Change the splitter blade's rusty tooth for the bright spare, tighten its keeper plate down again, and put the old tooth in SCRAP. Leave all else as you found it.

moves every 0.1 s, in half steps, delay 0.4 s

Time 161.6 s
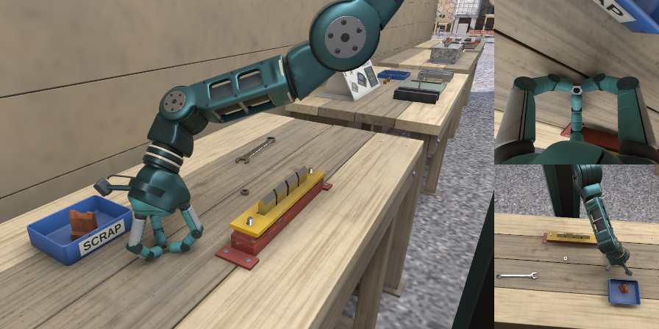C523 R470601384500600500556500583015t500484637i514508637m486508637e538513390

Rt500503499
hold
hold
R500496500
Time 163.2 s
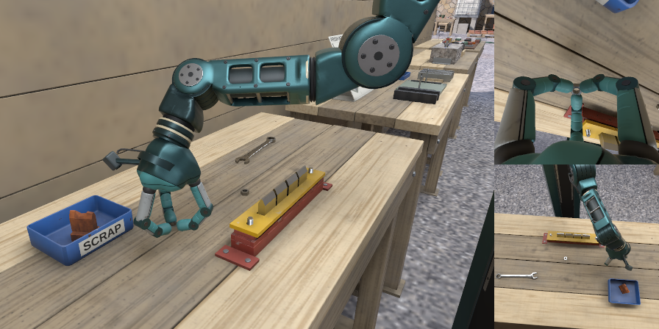C523 R476589385499600500561500579013t500485636i513507635m487507635e549518389

R564486505501518497500
R552490505500516500500
R543494505500514500500
R529504503
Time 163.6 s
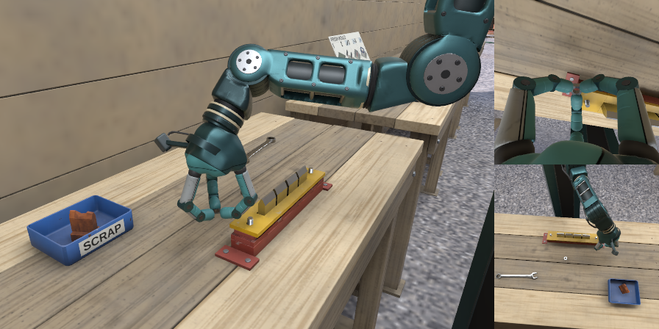C523 R494584386499600500575501566013t500485636i513507635m487507635e571524386

R517512502500504500500
R507510501
hold
hold
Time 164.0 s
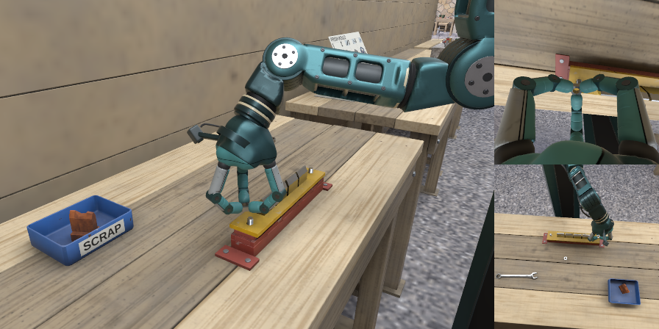C523 R505582387499600500582501558013t500485636i513507635m487507635e583524384

hold
Rt500503498i496497498m504496498
hold
hold
R500508500501500497500t500504498i495496497m505496497
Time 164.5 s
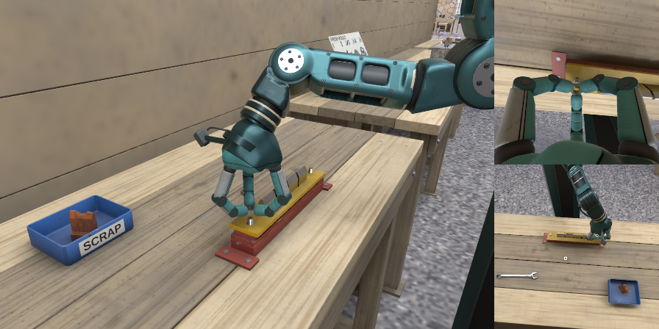C523 R506584387499600500582501557013t500485636i513507635m487507635e586524383

R500514500i495496496m505496496
R500516500i495496496m505496496
R500516500i495496496m505496496
R500514500i495496497m505496497
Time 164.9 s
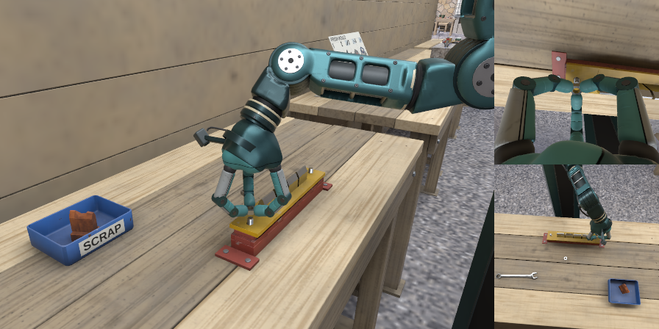C523 R506584387499600500582500557013t500485635i513507636m487507636e586524383

R500510500i495496497m505496497
Ri495496497m505496497
Ri495496497m505495497
Ri495496497m505496497
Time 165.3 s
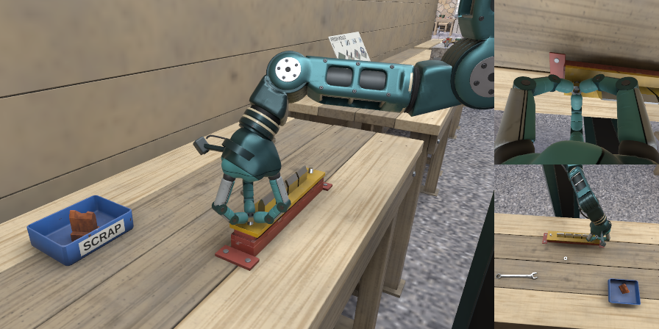C523 R506587387501600500582499557013t500485635i512507636m487507636e585524383

Ri495496497m505495497
R500502500500504500500t500503498i496497497m504497497
R500502500500522500500t500501499i499499499m501499499
R499502498500538500500t500499500i501500500m499500500
R499502498500534500500t500498500i501501500
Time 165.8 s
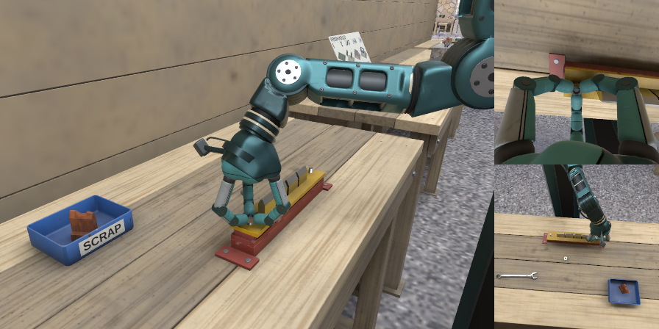C523 R506588387500600501582500557012t500485635i512507636m487507636e585524383

R500502500500514500500t500498500i501501500m499501500
R503502501500468500500t500497500i502501500m498501500
R502502499499424498500t500496500i504502500m496502500
R498500501500400500500t500497500
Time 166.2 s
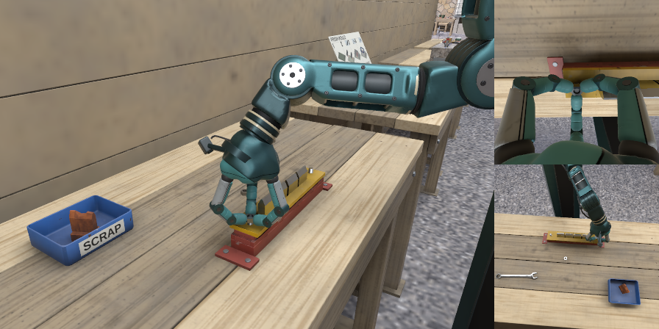C523 R506588387500600500591500541015t500485635i514508636m486508636e586524383

R496498502500392500500t500502501i498499500m502499500
R498500501500392500500t500502500i498499499m503499499
R498500501497396499500t500501501i499500500m501500500
R499500498497428499500i500500501m501500500
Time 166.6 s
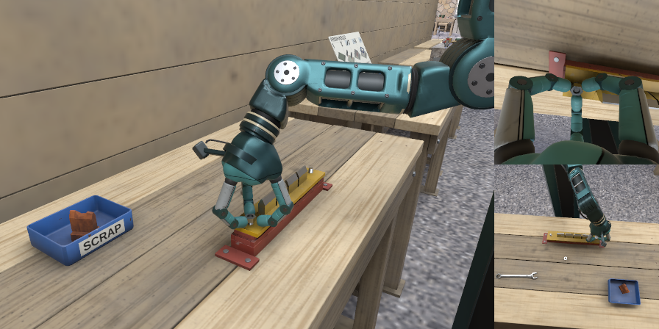C523 R507588387501600500573499568021t500481635i516509636m484509636e584524383

Rt500502499i497498499m502499499
R502500499502530499500t500500501i500500501m500500501
R501500502502578499500t500502499i498499499m502499499
R503500501500602500500t500503498i496498497m505497497
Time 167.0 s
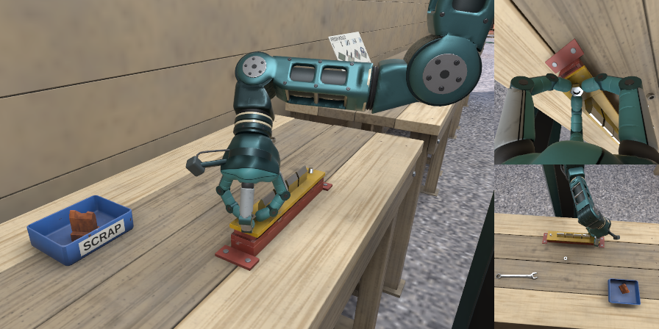C523 R506588387500600500506500600019t500482636i516509636m485509636e572524387

R502500499500608500500t500505497i494497496m507496496
R500498500501608502500
R499498498501604502500m504498498
R499498498501572502500t500501499i499499499m501499499
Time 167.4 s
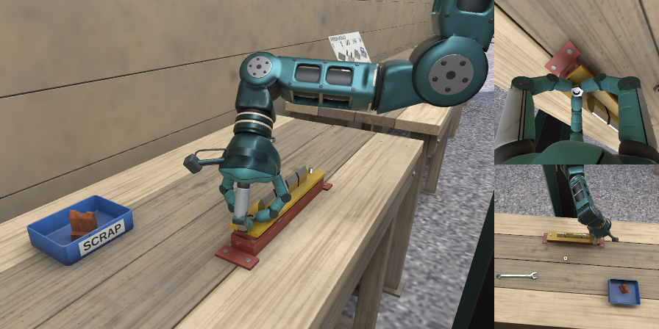C523 R506589387501600501536499593017t500483636i514508636m486508636e574524386

Rt500499500i501500500m499500500
R500498500501474502500t500498500i501501500m498501500
R500500500500426500500t500497500i502501500m498501500
R498500501500400500500t500497500i502501500m497501500
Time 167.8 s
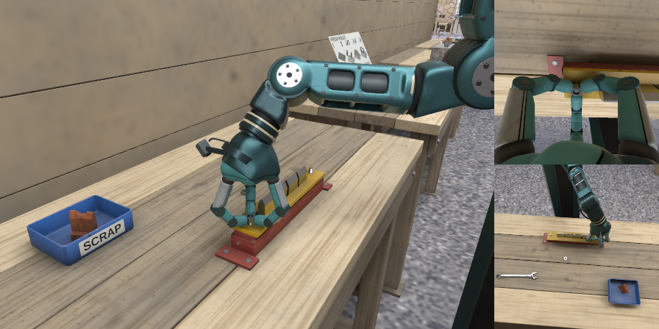C523 R506589387501600500590499544014t500484635i514508635m487507635e585524383

R498500501500394500500t500501501i499500501m500500501
R498500501499392498500t500502500i499499500m501499500
R498500501499394498500t500501501i500500501m500500501
R500500500497424499500i499499500m501500500
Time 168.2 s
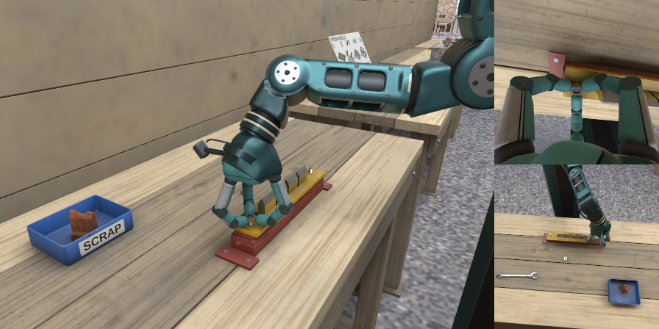C523 R507588387501600501574499567019t500482635i515509636m485508635e584524383

R499500498497462499500t500503499i496498498m503498498
R500500500t500505497i494496496m506496496
R500498500502498499500t500505497i494496496m507496496
Rm505497497
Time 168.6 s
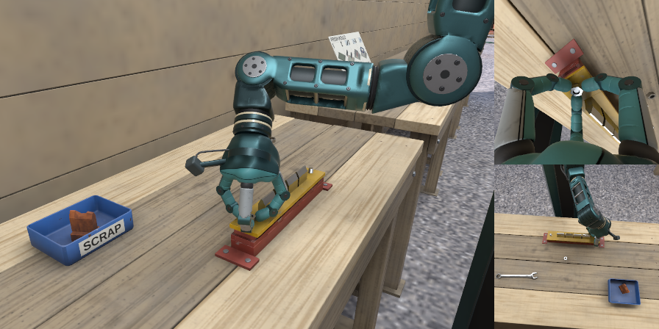C523 R506588387500600501508499600019t500482636i515509636m485509636e572524387

Rt500503499
hold
hold
Rt500502499i496498498
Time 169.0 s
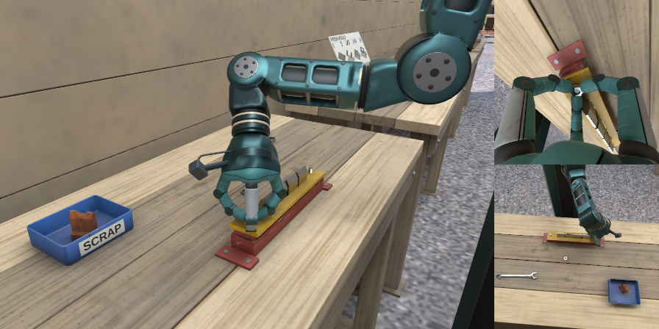C523 R506588387501600500498500600013t500485635i513507635m487508635e569523387

Rt500501499i497498498m504498498
Rm503498498
Ri498499498
hold
Rt500501500i498499499
R500498500500516500500i497498499
R500498500500556500500i498499499
R500500500501592502500m502499499
R502500499501606502500t500501499
R502498499501608502500
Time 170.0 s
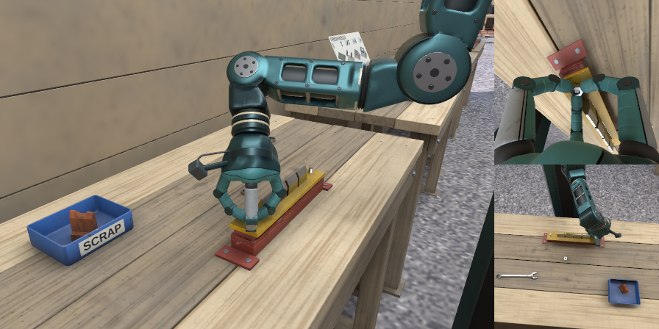C523 R506588387501600500499500600014t500485636i513508636m487508636e569523387

R502500499500608500500
R500500500500592500500i499499499m501499499
R499500498501556502500t500501500i499500500m501500500
R500500500501508502500t500499500i501500500m499500500
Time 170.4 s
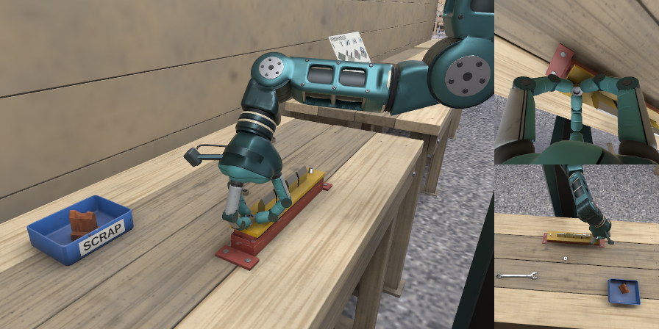C523 R506588387501600500560499580014t500485636i513508636m487508636e578524385

R502500499500454500500t500498500i501501500m498501500
R500500500500414500500t500497500i502501500m498501500
R500500500500396500500t500497500i503502500m497502500
R498500501500392500500t500501500i499500500m501500500
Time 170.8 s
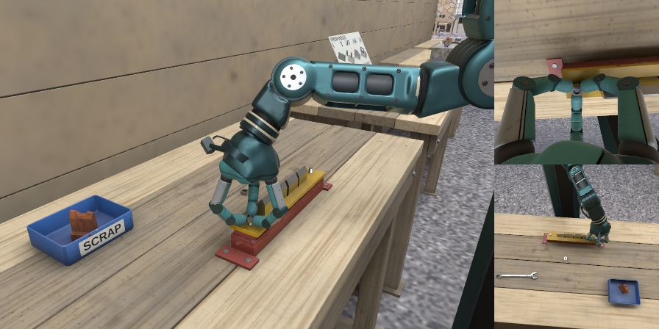C523 R506588387500600500592500538015t500485636i514508636m486508636e587524383

R498500501499392498500t500504499i496498498m504498498
R500500500499404498500t500506497i493496496m507496496
R500500500497440499500i493496496m507496496
R500500500500486500500t500504498
